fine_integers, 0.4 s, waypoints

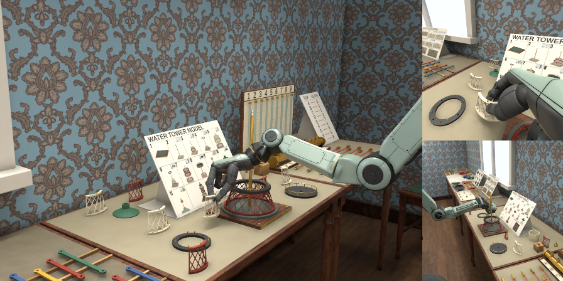R 747 150 858, 0 54 -84, 98 17 11, 0, tips 19 46 148, 31 63 150, 8 62 149, -14 51 68. Base. Camera -58 1251 1348, 59 -78 -22, -80 -60 1
74665,14991,85806,-17118,-21109,-6158,0,1936,4606,14815,3050,6343,14952,822,6158,14943,-1361,5144,6763,0,0,0

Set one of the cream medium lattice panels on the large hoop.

74541,14825,86539,-18104,-20472,-6266,0,2134,6227,14227,2869,5601,14655,744,5449,14566,-1327,5201,6694,-14,0,0
